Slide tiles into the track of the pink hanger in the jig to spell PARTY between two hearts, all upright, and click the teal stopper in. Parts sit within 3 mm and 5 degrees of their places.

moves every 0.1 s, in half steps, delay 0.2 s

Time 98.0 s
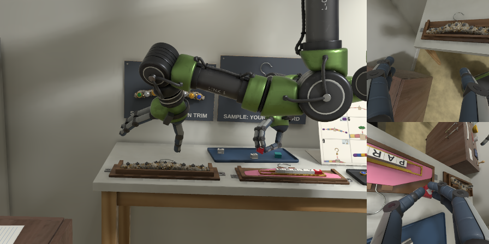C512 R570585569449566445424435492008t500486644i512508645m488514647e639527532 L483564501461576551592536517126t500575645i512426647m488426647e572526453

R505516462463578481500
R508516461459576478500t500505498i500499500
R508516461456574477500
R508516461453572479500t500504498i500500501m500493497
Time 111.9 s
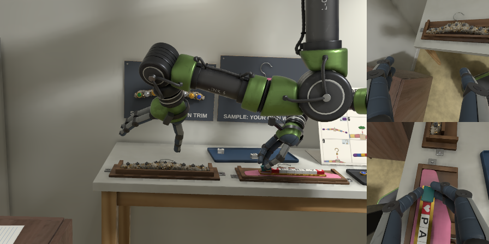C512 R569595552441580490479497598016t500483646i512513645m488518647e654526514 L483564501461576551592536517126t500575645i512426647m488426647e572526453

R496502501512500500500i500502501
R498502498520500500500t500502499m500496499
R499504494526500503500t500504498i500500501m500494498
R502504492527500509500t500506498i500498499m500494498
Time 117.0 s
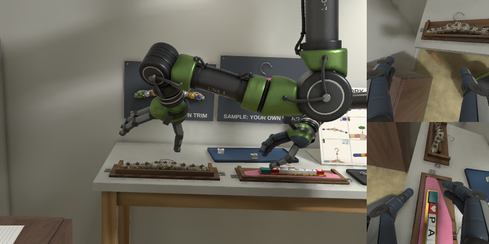C512 R570586546426567507484473595060t500462645i512537646m488540647e669520502 L483564501461576551592536517126t500575645i512426647m488426647e572526453

R528434491
R526448493
R520464494
hold
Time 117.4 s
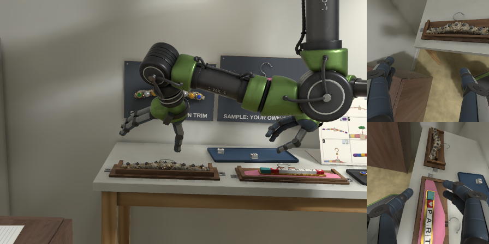C512 R575574545426567507484473595060t500461645i512538646m488538646e672518496 L483564501461576551592536517126t500575645i512426647m488426647e572526453

hold
R502498500
hold
hold
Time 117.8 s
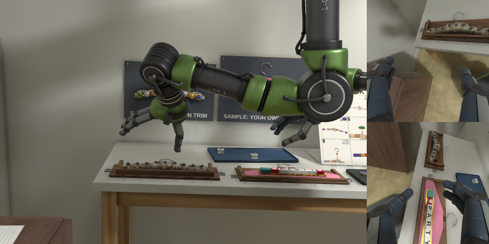C512 R577569544426567506484473595060t500461645i512538646m488538646e673516493 L483564501461576551592536517126t500575645i512426647m488426647e572526453

R500500500
hold
hold
R498502500
hold
R500500500
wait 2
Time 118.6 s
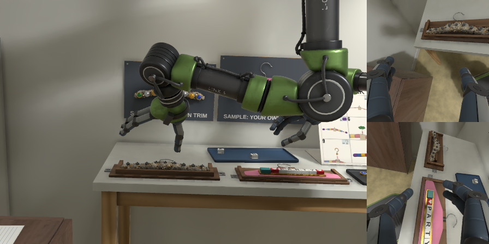C512 R577569544426567507484473595060t500461645i512538646m488538646e673516494 L483564501461576551592536517126t500575645i512426647m488426647e572526453

hold
hold
hold
hold
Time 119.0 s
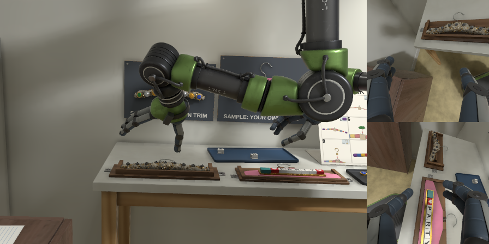C512 R577569544426567506484473595060t500461645i512538646m488538646e673516494 L483564501461576551592536517126t500575645i512426647m488426647e572526453

hold
hold
hold
hold
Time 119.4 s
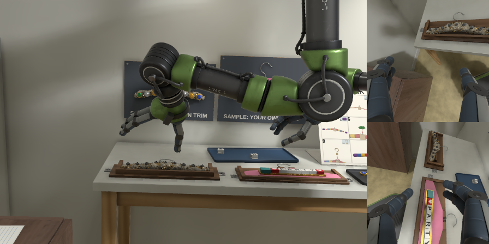C512 R577569544426567507484473595060t500461645i512538646m488538646e673516494 L483564501461576551592536517126t500575645i512426647m488426647e572526453

done
